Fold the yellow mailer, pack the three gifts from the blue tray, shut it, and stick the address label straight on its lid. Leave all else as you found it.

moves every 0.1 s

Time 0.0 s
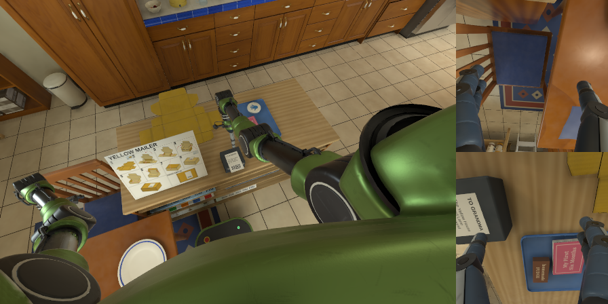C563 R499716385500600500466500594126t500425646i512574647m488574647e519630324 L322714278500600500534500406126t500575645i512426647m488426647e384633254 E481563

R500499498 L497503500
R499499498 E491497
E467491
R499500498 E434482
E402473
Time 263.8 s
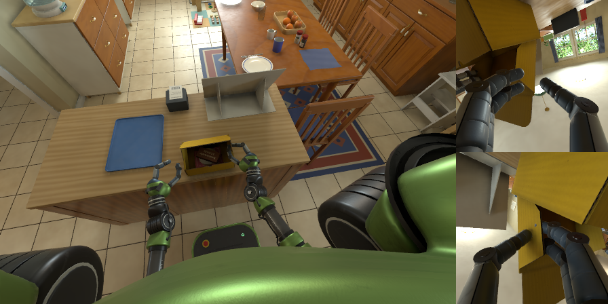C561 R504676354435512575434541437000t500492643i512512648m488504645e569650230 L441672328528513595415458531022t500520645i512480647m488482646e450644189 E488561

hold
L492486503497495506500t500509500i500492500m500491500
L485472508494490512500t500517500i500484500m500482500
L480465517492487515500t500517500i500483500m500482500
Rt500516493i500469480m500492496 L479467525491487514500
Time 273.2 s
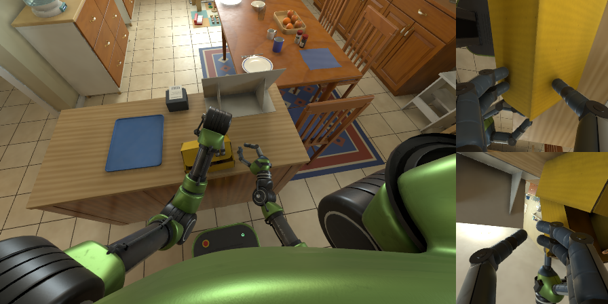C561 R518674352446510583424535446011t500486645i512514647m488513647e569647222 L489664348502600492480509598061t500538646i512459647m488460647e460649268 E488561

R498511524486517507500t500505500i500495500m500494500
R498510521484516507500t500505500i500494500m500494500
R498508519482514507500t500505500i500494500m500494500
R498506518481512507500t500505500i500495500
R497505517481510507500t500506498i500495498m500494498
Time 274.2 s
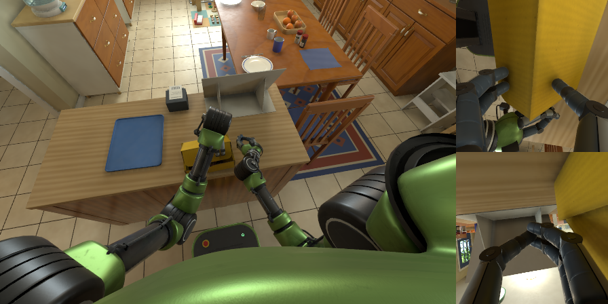C561 R518681370469549582405493469000t500498643i512502645m488502646e561655244 L490664348502600492480509598061t500537645i512459647m488460647e460649268 E488561

R496504515479500510500t500499501i500501500m500501500
R497504516479498510500t500499500
R497504516479497510500m500499500
R497504515480495510500i500499500
R497503514481493510500
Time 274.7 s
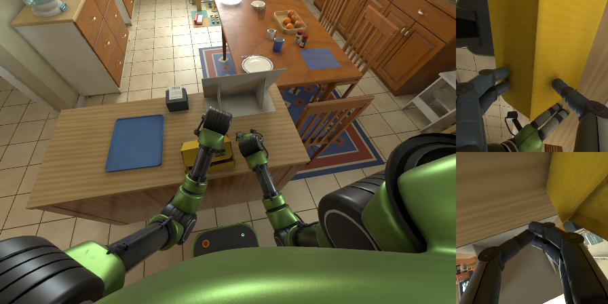C561 R516684376459566563409470473000t500495644i512504646m488504646e553657257 L490664348502600492480509598061t500537645i512459647m488460647e460649268 E488561

R497503514482491510500m500499499
R497504514482490510500m500499499
R497504513483489511500t500501500
R497503512484488511500
R497503512485487511500
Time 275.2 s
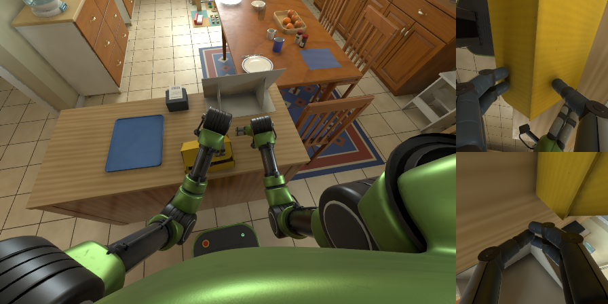C561 R514687382440572536420448470000t500495644i512504646m488503646e549655273 L490664348502600492480509598061t500537645i512459647m488460647e460649268 E488561

R497503512485487511500
R497503511485487511500
R498503510485487511500
R498503510485487511500i500498500
R498503510484488511500
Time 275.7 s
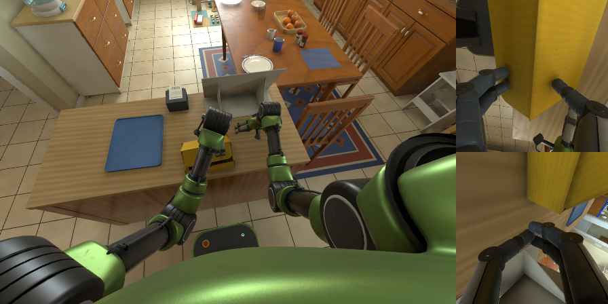C561 R513688386424565506436429470000t500495644i512504646m488504646e550651292 L490664348502600492480509598061t500537645i512459647m488460647e460649267 E488561

R498503509484489512500i500498499
R498503508483490512500
R499503507483491511500i500499499
R499502506482493510500
R490505504485495507500
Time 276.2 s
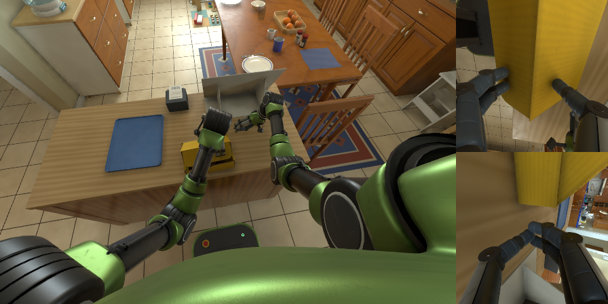C561 R512690389415549479454413483000t500495644i512503646m488504646e552640311 L490664348502600492480509598061t500537645i512459647m488460647e460649267 E488561

R475510502490497504500
R461514498t500502500m500498500
R453513493
R452510488m500498499
R454507485t500501500
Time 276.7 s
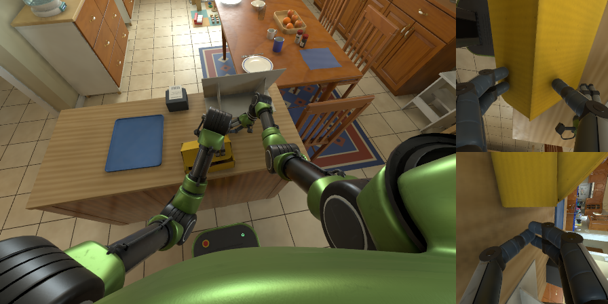C561 R497695388414543472458410490000t500496645i512504646m488504647e546635317 L490664348502600492480509598061t500537645i512459647m488460647e460649267 E488561

R463504483m500499499
R476502482
R489501484
R496499490
hold
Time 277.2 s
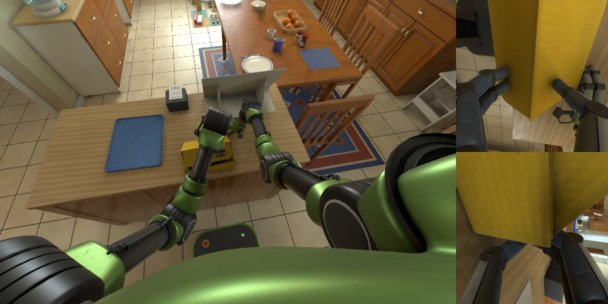C561 R487696382414544473457410490000t500496645i512504646m488504646e543640311 L490664348502600492480509598061t500537645i512459647m488460647e460649267 E488561

hold
hold
hold
L499502499506499502500
L499503499513498503500
L499503499518497504500
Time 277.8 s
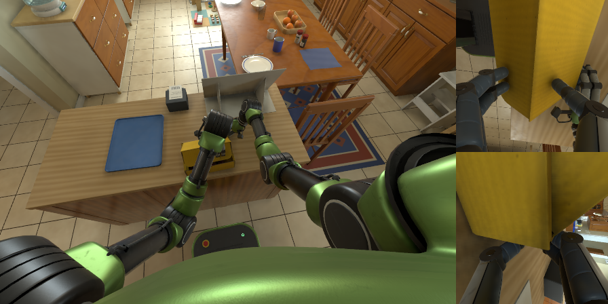C561 R487696381414544473458410490000t500496645i512504646m488504646e543640311 L490664348500600497479503598060t500537646i512459647m488460647e460650264 E488561

L499503500519497504500i500502500
L499506501515498503500t500502500i500502500
L499511501510499502500i500503500
L499514502506499501500m500503500
L499516502504500501500i500503500
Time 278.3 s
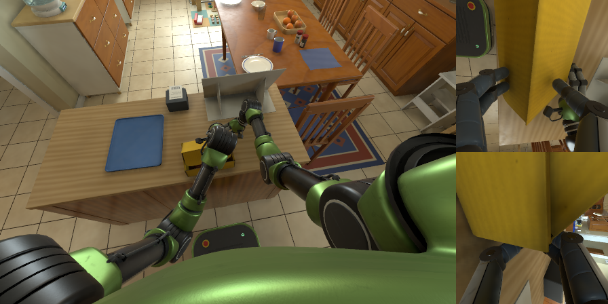C561 R487696382414544473458410490000t500496645i512504646m488504646e543640311 L489667349496599516476483596061t500538646i512460647m488460647e457653256 E488561

L500516501504500501500i500504500
L500515499504500501500m500503500
L500513497505500501500m500504500
L500512496506500501500i500504500
L500511496506500501500
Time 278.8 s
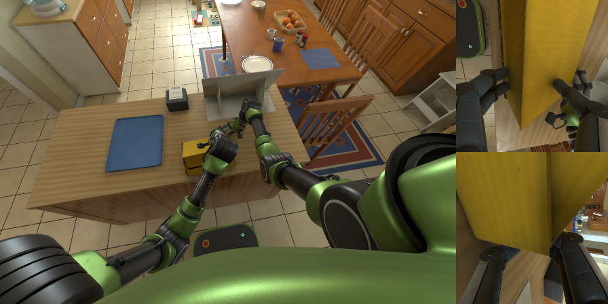C561 R487696382414544473457410490000t500496645i512504646m488504646e543640311 L490673348494597522477478595060t500539646i512461647m488461646e455655251 E488561

L500510496505500501500
L500510495505500501500
L501509495505500501500
L500509495
Rt500500499 L500508496i500504500
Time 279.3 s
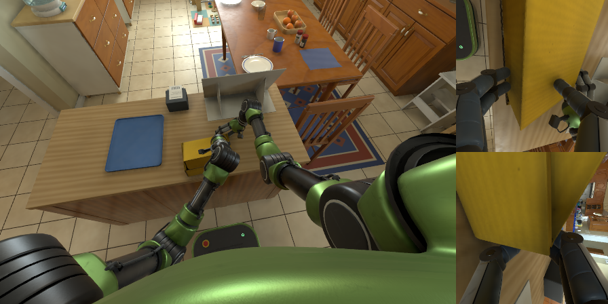C561 R487696382414544473457410490000t500496645i512504646m488504646e543640311 L490677346493596528477471593061t500540645i512462647m488462647e452656246 E488561

L500506497i500503500
Rm500498499
Rt500502499i500498499
Rm500498499 Lt500497500
Rt500502500 Li500501500m500501500
L499503499498500500500t500501500i500496500m500496500
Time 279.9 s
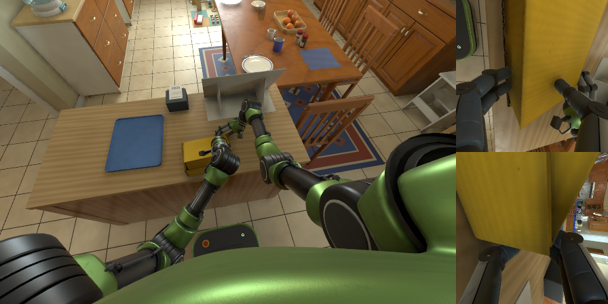C561 R487696382414544473457410490000t500496644i512504646m488504646e543640311 L490678346493595529477470593061t500541645i512463647m488463647e452656245 E488561

L500504496497499499500t500511501i500486500m500485500
L500506494495499499500t500513501i500485500
L500507494493499498500t500512500i500490500
L500507495490500498500t500507499
L499508495488500497500m500499500
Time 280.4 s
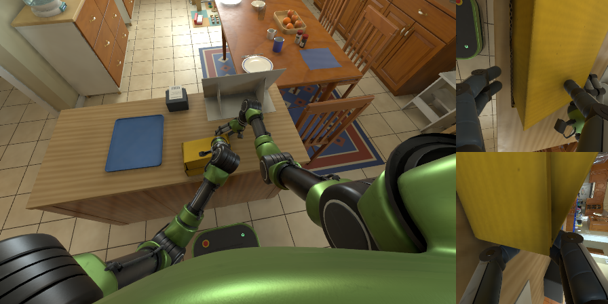C561 R487696382414544473457410490000t500496645i512504646m488504646e543640311 L491680344494597523476477594090t500556645i512449647m488449647e452656246 E488561

Rt500501500 L500508496488500497500
L500508496489500497500t500499501
Rm500498500 L500508497490500498500t500497501
Ri500498500 L499507497492500498500t500496501
Rt500500499m500499500 L499506498494500499500
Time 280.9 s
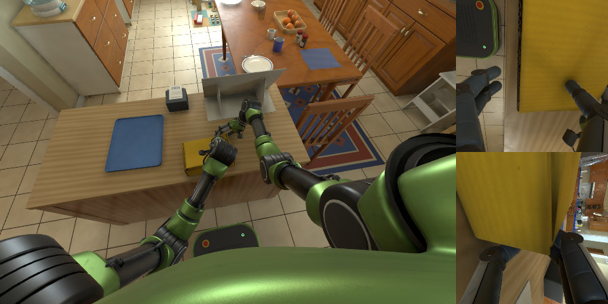C561 R487696381414544473457410490000t500496645i512504646m488504647e543640311 L491683342498600508476491597091t500557645i512449647m488449647e454655250 E488561

Ri500499500 L499506498t500494501
L499505498
Rt500502500i500498499m500498499 Lt500493501
L499500498t500492500
L499489498t500492500
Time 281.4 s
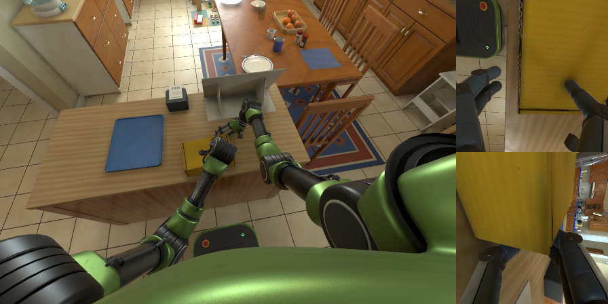C561 R487696381414544473457410490000t500495645i512504647m488503647e543640311 L491684342498600506476494597089t500555645i512449647m488449647e454655250 E488561

Rt500501500i500499500m500499500 L500476498t500492500
L500464499t500499500
L500463499t500503500
Rt500501500i500499499m500499499 L500473499
Rt500501500
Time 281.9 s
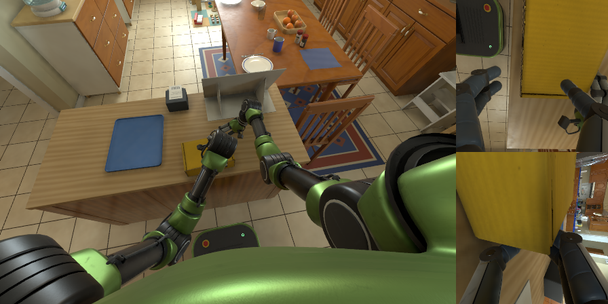C561 R487696381414544473458410490000t500495645i512504647m488504647e543640311 L491672342498600505476494597085t500551645i512449647m488449647e456654254 E488561

Rt500501500
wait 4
L499499499
hold
hold
L500499498
hold
hold
hold
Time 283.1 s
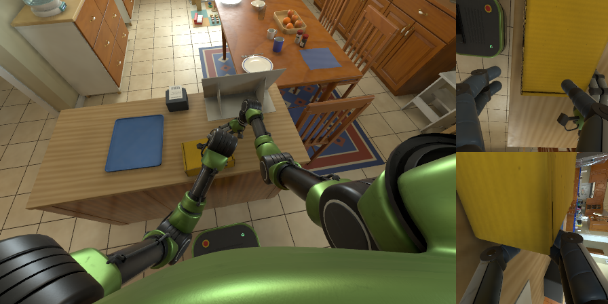C561 R487696381414544473457410490000t500496646i512504647m488504647e543640311 L491671342498600505476495597086t500552645i512449647m488449647e457654255 E488561

hold
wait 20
R506481504505505497500
R513462509510510493500
R519451508513513491500
R522452499514514491500
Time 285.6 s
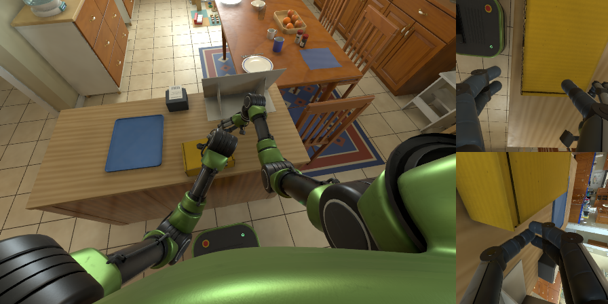C561 R491684384416553488449415485000t500496646i512504647m488504647e544644305 L491671342498600505476495597086t500552645i512449647m488449647e457654255 E488561

R525464481513514491500
R529476465513514491500
R532486453513514490500
R534491449514514490500
R534494447514514490500
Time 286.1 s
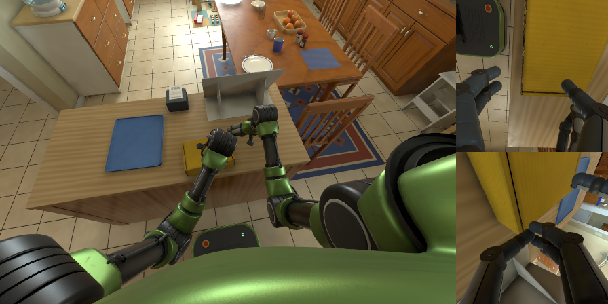C561 R505676370425564518434428481000t500496645i512504647m488504647e549654279 L491671342498600505476495597086t500552645i512449647m488449647e457654255 E488561

R534495448514514491500
R534496448513514491500
R532496451513513491500
R522497465509509494500
R511498482
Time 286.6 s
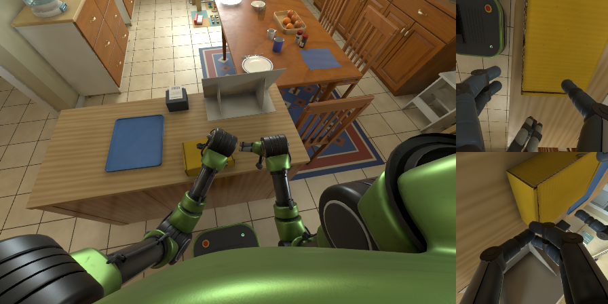C561 R519674351439567542422439483000t500496645i512504647m488504647e555656246 L491671342498600505476495597086t500552645i512449647m488449647e457654256 E488561

R503499495
hold
hold
hold
hold
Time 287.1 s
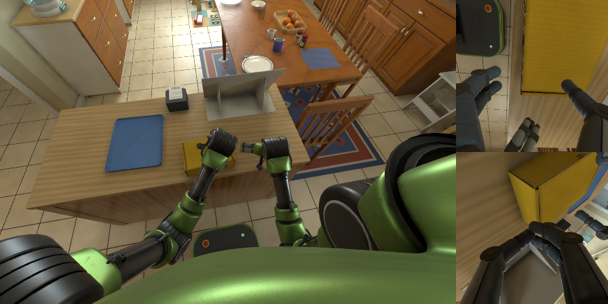C561 R519674351439567543422440483000t500496645i512504647m488504647e555656244 L491671342498600505476495597086t500552645i512449647m488449647e457654255 E488561

B499502496
B497506488
B496510479
B494514470
B493518462
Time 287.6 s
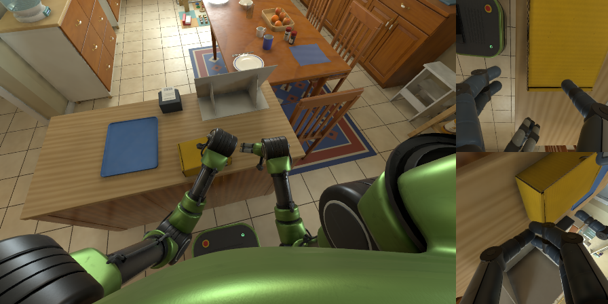C561 R519675350439567542422440483000t500496645i512504647m488504647e556656245 L491671342498600505476495597086t500552645i512449647m488449647e457654255 E488561

B491522455
B490526448
B489529441
B489531435
B488534430
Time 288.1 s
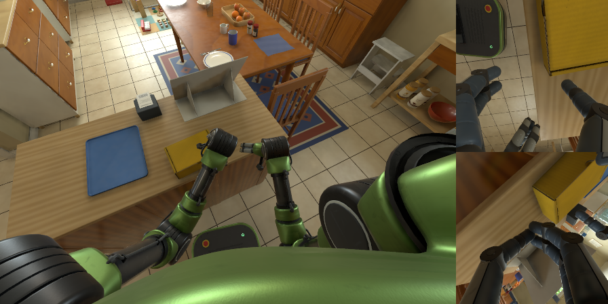C561 R519674351439567543422440483000t500496645i512504647m488504647e556656247 L491671342498600505476495597086t500552645i512449647m488449647e457654255 E488561

B487536426
B486538422
B486539420
B486539419
B486539418
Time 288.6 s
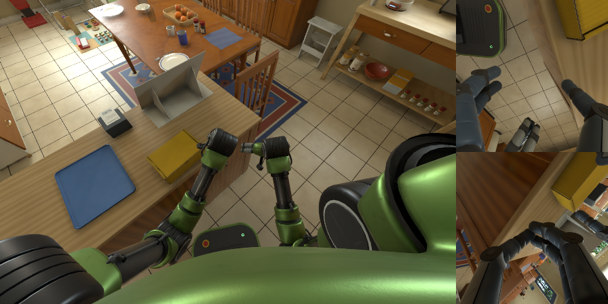C561 R519674351439567543422440483000t500496645i512504647m488504647e556656248 L491671342498600505476495597086t500552645i512449647m488449647e458654256 E488561

B486540419
B487539420
B487538423
B487536426
B487534430
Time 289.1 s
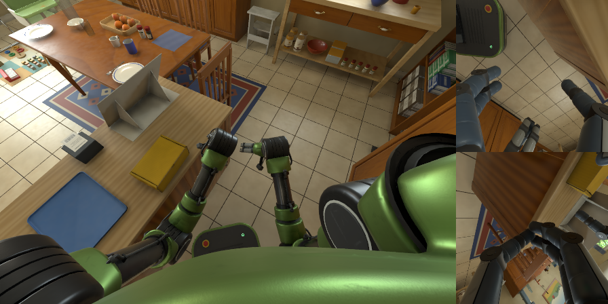C561 R519674351439567543422440483000t500496645i512504647m488504647e557656247 L491671342498600505476495597086t500552645i512449647m488449647e458654256 E488561

B489531435
B490528441
B490525447
B491522455
B493518463
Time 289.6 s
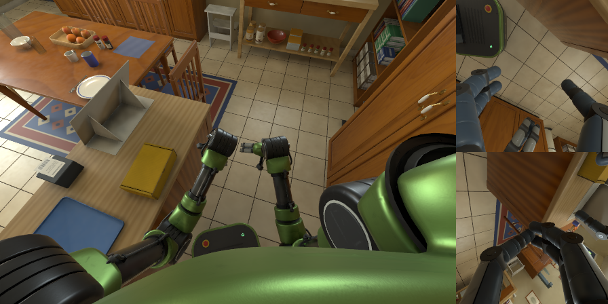C561 R519674351439567543422440483000t500496645i512504647m488504647e556656246 L491671342498600505476495597086t500552645i512449647m488449647e457654256 E488561

B495514470
B496510478
B497506488
hold
hold
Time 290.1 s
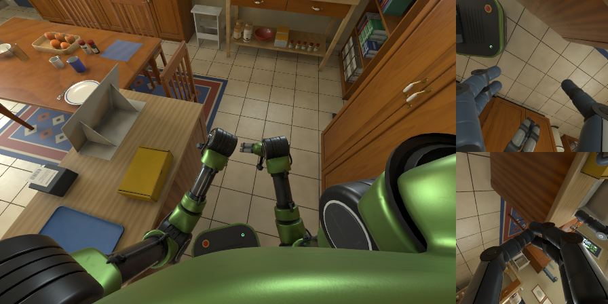C561 R519674351439567543422440483000t500496645i512504647m488504647e556656244 L491671342498600505476495597086t500552645i512449647m488449647e457654256 E488561

hold
hold
hold
hold
hold
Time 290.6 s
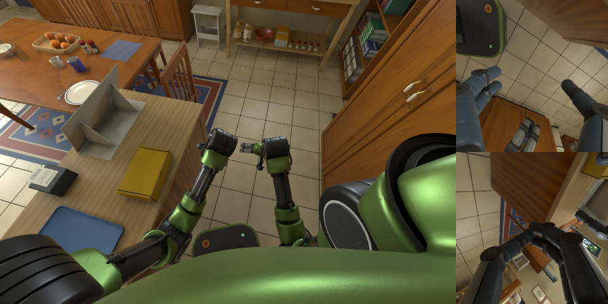C561 R519674351439567543422440483000t500496645i512504647m488504647e555656244 L491671342498600505476495597086t500552645i512449647m488449647e457654255 E488561

E512498
E537492
E570485
E602478
E627473
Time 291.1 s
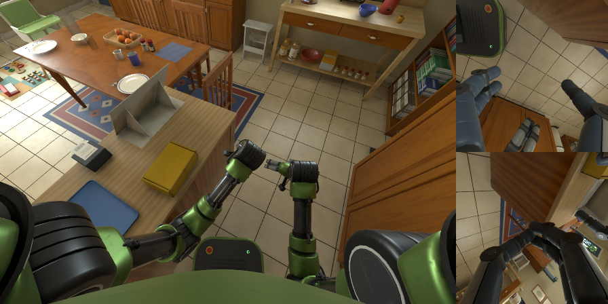C557 R554676339455567559421440508000t500496645i512504647m488504647e555657226 L524672339500600505507495600086t500552645i512449647m488449647e465655267 E506557

E640470
E641469
E628472
E604477
E571485
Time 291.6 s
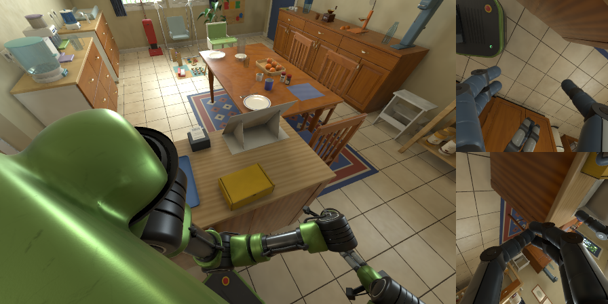C549 R608678279503567574444440556000t500496645i512504647m488504647e538659191 L586674298503600504568495573086t500552645i512449647m488449647e494657281 E546549

hold
hold
hold
hold
hold
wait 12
